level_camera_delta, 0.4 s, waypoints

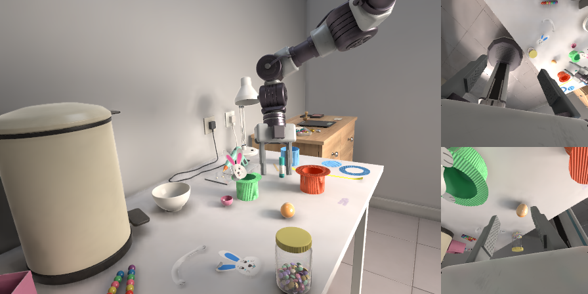R 139 280 703, -5 91 -41, 99 9 8, 62. L 31 -127 247, 0 100 0, 4 0 100, 104. Camera 373, -2 26 96, 100 7 0

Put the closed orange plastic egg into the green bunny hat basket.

R525522467470533492500 L500500500500500500500
